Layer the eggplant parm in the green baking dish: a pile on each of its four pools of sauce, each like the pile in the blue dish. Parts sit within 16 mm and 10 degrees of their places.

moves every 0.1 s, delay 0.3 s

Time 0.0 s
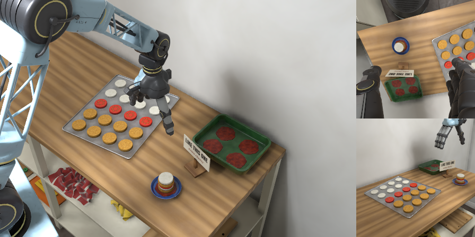C545 R476759517500600500443500582153t500408676i530590678m500590678r470590678e424617443

hold
Ri500503499r500503499
Ri500513494r500513494
Ri500520490r500520490
Ri500527483r500527483
Ri500521485r500521485
Ri500514489r500514489
Ri500507494r500507494
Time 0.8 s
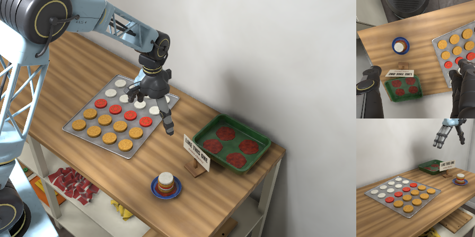C545 R476759517500600500443500582153t500408676i530606671m500590678r470606671e424617443

hold
hold
B503500506
B511500519
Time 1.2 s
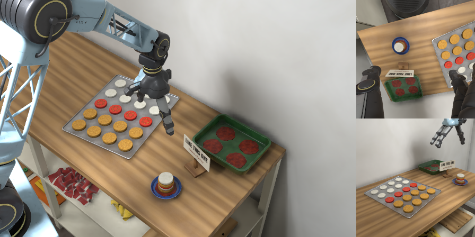C545 R476759517500600500443500582153t500407676i530624658m500590678r470624658e424617443

B520501533
R500501502 B523501539
B518501531
R499499499 B509500515
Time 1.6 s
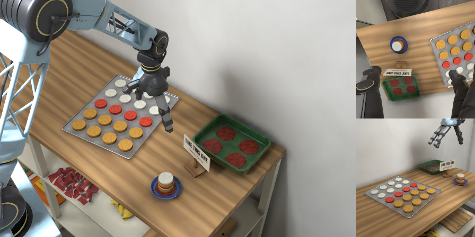C545 R474759521500600500441500580153t500407676i530624657m500590678r470624657e424617445

hold
R501499498
hold
hold
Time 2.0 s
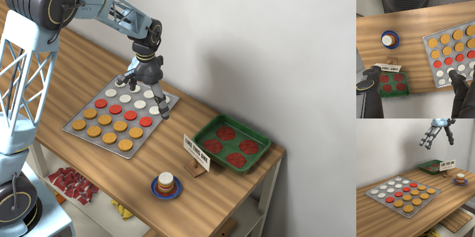C545 R470759533500600499435500576153t500407676i530625657m500590678r470625657e426617455

R500500500
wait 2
R496504502500496500500t500502500m500498500
R492509504500493500500t500505500m500495500
R488514505500491500500t500508500m500492500
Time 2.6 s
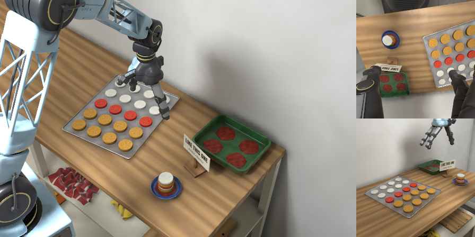C545 R470759533500600500435500576153t500407676i530625657m500590678r470625657e426617454

R485517506500490500500t500510500m500490500
R483519507500489500500t500510499m500490499
R481520509500489500500t500509499m500490499
R481520509500488500500t500507500m500490500
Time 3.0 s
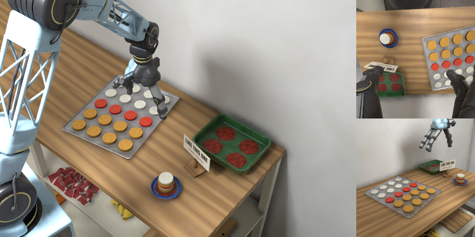C545 R467763534500600500428500569145t500414676i530625657m500583679r470625657e427618456

R480521509501487501500t500506500m500490500
R480521509501487501500t500507500m500489500
R480522509501487500500t500507500m500489500
R481522509500487500500t500508500m500489500
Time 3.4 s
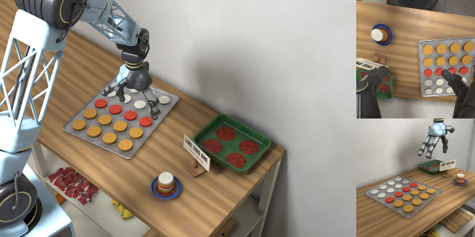C545 R459771538500600499417500556122t500425676i530625657m500570678r470625657e429621461

R481522509500487500500t500508499m500489500
R481522508500486500500t500509500m500489500
R480522509501486500500t500509500m500489500
R480522508501486500500t500509500m500495500
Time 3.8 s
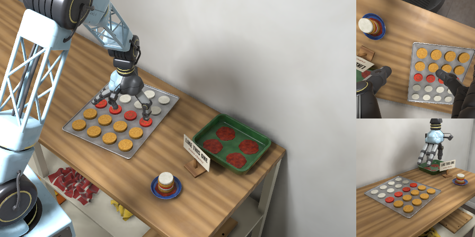C545 R451780541499600500408500540101t500433676i530625657m500556678r470625657e431624466

R481522509500487500500t500509500m500496500
R482523508500487501500t500509500
R482523509501487501500t500509500m500498500
R481523508501487500500t500501500m500496500
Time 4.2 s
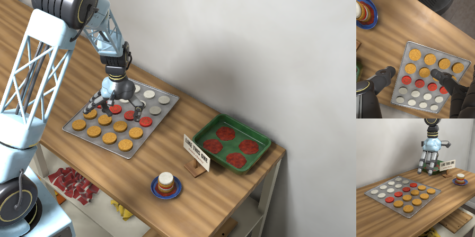C545 R443790545500600500402500521080t500442676i530625657m500546678r470625657e433629473

R481522508500487500500t500508499i500496504m500485498r500496504
R481522509500487500500t500502500i500501500m500499500r500501500
R482522508500488500500m500501500
R483519507501489500500t500502500i500501499m500508501r500501499
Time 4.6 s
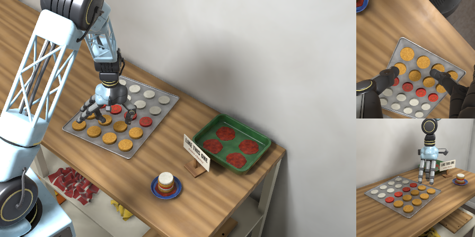C545 R435799548499600500400499503070t500450676i530624657m500542678r470624657e434634481

R484517507501490500500i500501499r500501499
R488515506500491500500m500503500
R490512505500492500500
R494507503500495500500
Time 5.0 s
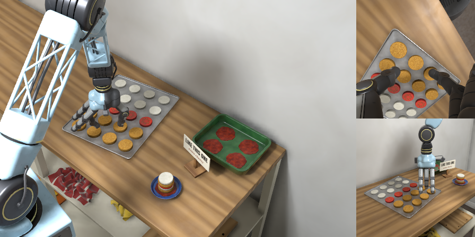C545 R428808551499600500401499486066t500453676i530624658m500542678r470624658e434640489

hold
hold
hold
R503509500
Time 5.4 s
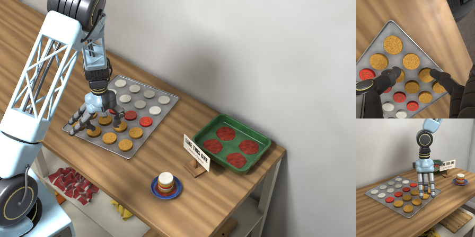C545 R424812553499600499403499476066t500454676i530623658m500544678r470623658e433644493

R506519501
R509526502
R508525502
R505523500
R502522499501500500500t500502500m500498500
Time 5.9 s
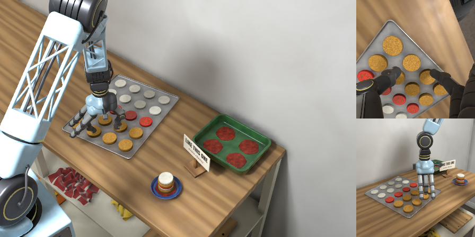C545 R426815553499600499403499477066t500454676i530623658m500544678r470623658e434647495

R501517500t500505500m500495500
R500511500t500508500m500492500
R500504500t500511500m500490500
Rt500508500m500493500
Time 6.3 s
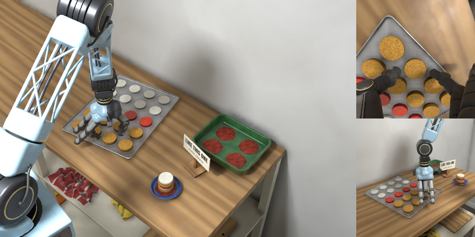C545 R428825554499600499403499477066t500454676i530623658m500543678r470623658e436653501

Rt500502499i500499500m500497499r500499500
R499502500t500501499i500498502r500498502
R499501500i500497502r500497502
R500494500t500503500i500499501m500497500r500499501
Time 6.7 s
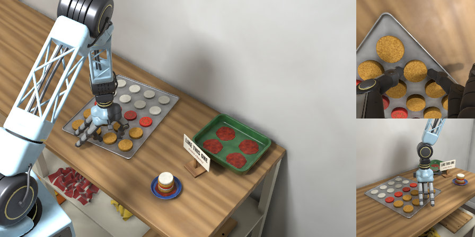C545 R428828554499600500403499477053t500460676i530623658m500537678r470623658e435655503

R502486500
R512479501500501501500
R523476503500502501500
R539479505500503500500m500496499e520494480
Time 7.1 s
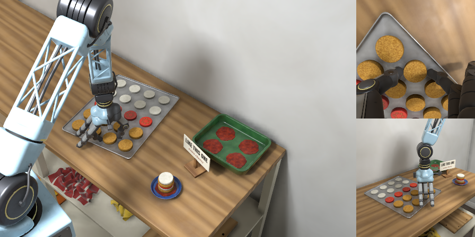C545 R428828554499600500403499477053t500460676i530617664m500536678r470617664e435655502

R549484506500504500500e524499482
R554489505500505500500
R556492504500505500500
R557494503500505500500
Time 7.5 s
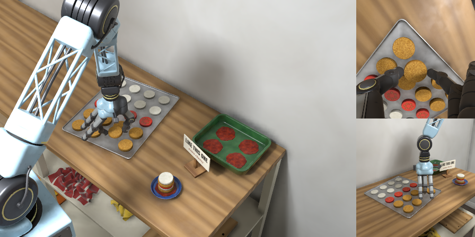C545 R436819555499600500402499479053t500461676i530619662m500536678r470619662e441651495

R556494502500505500500
R556496501500505500500
R557497500500505500500
R556498499500505499500
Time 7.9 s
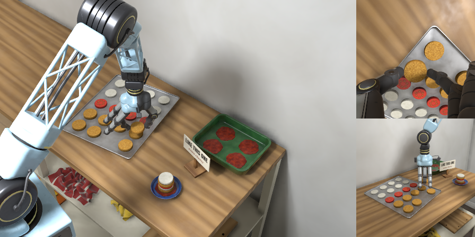C545 R459815557499600500401499486052t500461676i530619662m500536678r470619662e453653489

R556498497500505499500
R556498497500505499500
R557499496500505500500
R557499495501504500500
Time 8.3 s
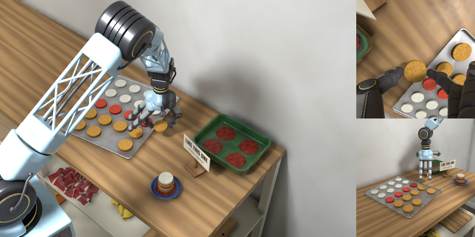C545 R482814558498600500400498493052t500461676i530619662m500536678r470619662e463658483

R556500493501504499500
R555499493500503499500
R555500493
R556501491
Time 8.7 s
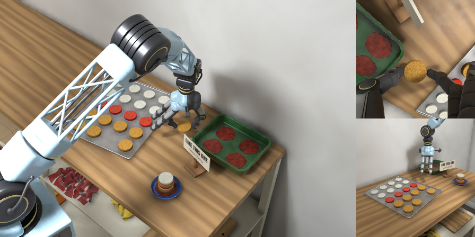C545 R505813557498600500400498499052t500461676i530619662m500536678r470619662e473665478

R555501489
R555501488
R554502489
R555503487
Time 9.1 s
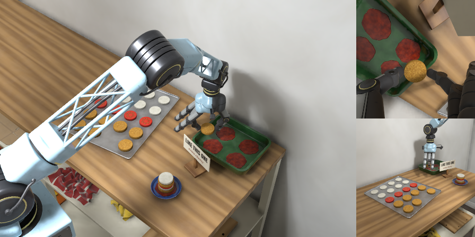C545 R528813554498600500400498502051t500461676i530619662m500535678r470619662e481674475

R553504487
R546504489
R535504493
R519502497
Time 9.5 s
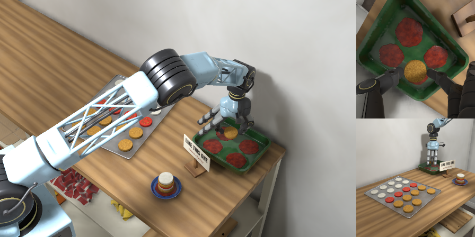C545 R550814549498600500400498502051t500461676i530619662m500535678r470619662e489686472

R507501499
hold
hold
R500516498
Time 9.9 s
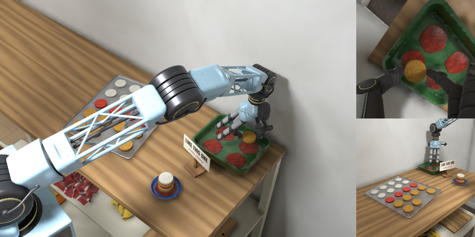C545 R565816546498600500400498502051t500461676i530619662m500535678r470619662e493697471

R501530497
R500532497
R501518500i500499500m500498500r500499500
R499507500t500501500i500499500m500499500r500499500
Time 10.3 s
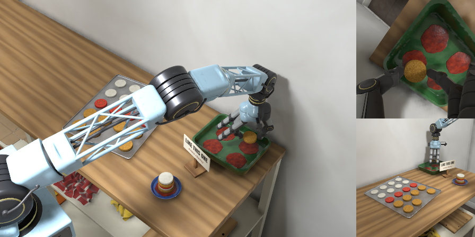C545 R565817546499600500400499502051t500461676i530619662m500535678r470619662e494698471

R500503500t500499500i500501499m500501500r500501499
Ri500499501r500499501
Rt500498500i500498502m500501500r500498502
Ri500499501m500501500r500499501
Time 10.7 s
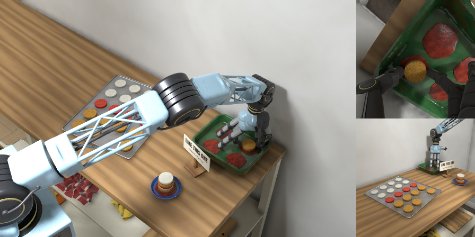C545 R565826545499600500400499502051t500461676i530617663m500536678r470617663e495704472

Rt500496500i500501499m500503500r500501499
Rt500495500i500504497m500506500r500504497
R500494500i500506495r500506495
R499487500m500504500
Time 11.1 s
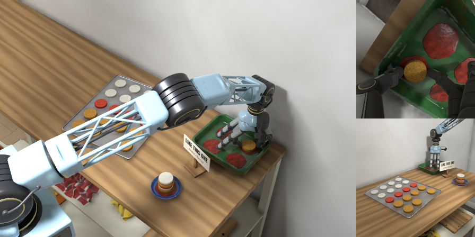C545 R566827545499600500400499502054t500459676i530617664m500537678r470617664e495704472

R491481502500504500500i500503497r500503497
R479479504500508500500i500503497r500503497
R464481508500510500500i500504496r500504496
R452485510500512500500
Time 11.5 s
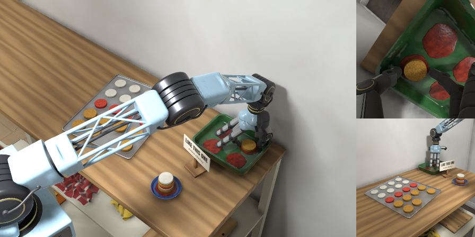C545 R566824545499600500400499502064t500455676i530621660m500542678r470621660e494702472

R445490511500513501500i500505496r500505496
R444492511500514501500i500503497r500503497
R443494512500515501500i500503497r500503497
R443495512500515501500
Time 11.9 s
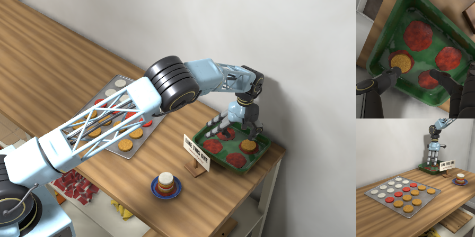C545 R553817548499600500401499515065t500455676i530621660m500543678r470621660e489688472

R443497512500516501500
R443498512500516501500
R443499512499516501500
R442499512499517501500
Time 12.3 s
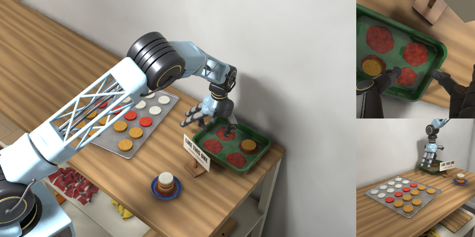C545 R529815552499600501407499536065t500455676i530624657m500543678r470624657e480673476

R444499512500517500500
R443500512500517500500
R443501511500516501500
R443501512500516501500
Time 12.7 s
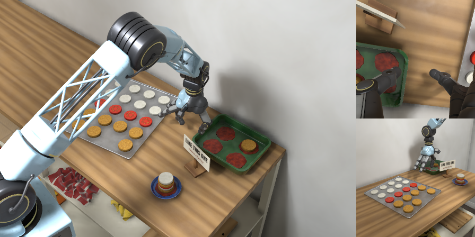C545 R506814557499600501418499557065t500455676i530625657m500543678r470625657e468664484

R443502512500516501500
R443502512500516500500
R443505512499516500500e459492523
R443505512500515500500e459494522
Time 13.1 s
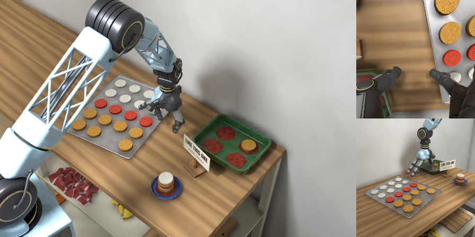C545 R483815561499600501434498575065t500455676i530625657m500543678r470625657e454657492

R443506512500514501500e460496521
R444507511500513501500e462499519
R451509510500512500500e466501518
R459510508500511500500e472503515
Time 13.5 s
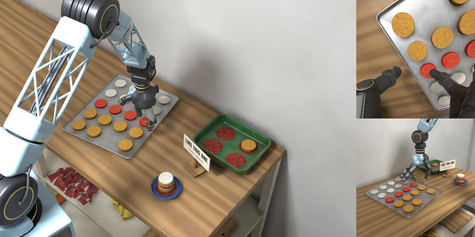C545 R460816566500600502452499588065t500455676i530625657m500543678r470625657e437654500

R475507505500507500500e482503510
Re493502504
R499500500
hold
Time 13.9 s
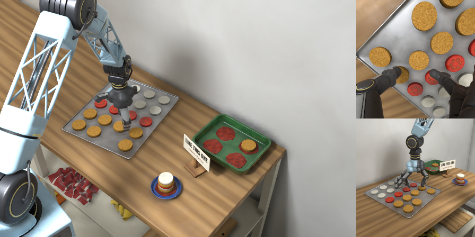C545 R439819570500600502469498595065t500455676i530625657m500543678r470625657e423653507

hold
R500508500
R502519500t500501500
R502522500t500504500m500496500
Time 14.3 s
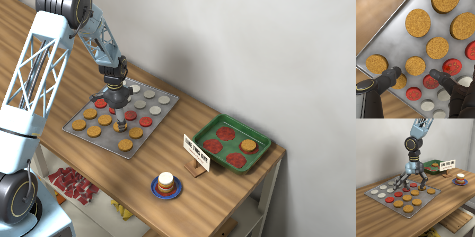C545 R437820570500600502471499596065t500455676i530625657m500543678r470625657e421654508

R501516501t500508500m500493500
R500507500t500510500m500490500
Rt500511500m500489500
Rt500502500i500498502m500497500r500498502
